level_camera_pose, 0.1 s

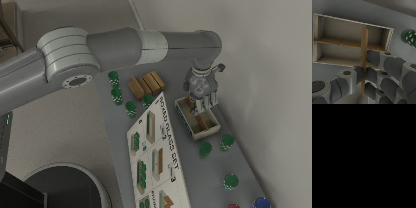R 145 809 514, 6 99 -10, 49 -11 -86, 0, tips 0 -11 175, 30 9 177, 0 9 178, -30 9 177. Camera 964, -1 84 54, 100 2 0
R536702378506599490549489414000t500500500i500500500m500500500r500500500

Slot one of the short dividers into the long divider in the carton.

R538706377505599489540488409000t500525485i500486494m500484494r500486494
